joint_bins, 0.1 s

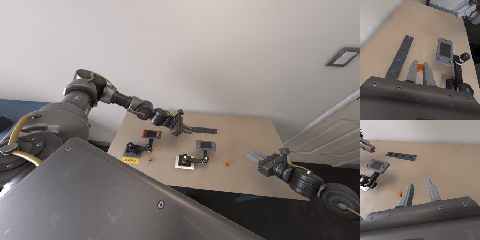R joints 44 59 -79 116 -12 -18 -118, 498 -198 112, 53 62 -57, 77 -64 1, 34. L joints 75 49 -120 110 -1 -7 -113, 498 146 103, 33 -72 -61, -91 -41 -1, 14. Torso joints 811. Head 25 52. Camera 119 32 701, 56 26 -78, 43 -90 0

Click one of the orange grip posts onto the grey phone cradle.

128 128 128 128 128 128 128 78 128 124 130 136 126 117 131 16 128 128 128
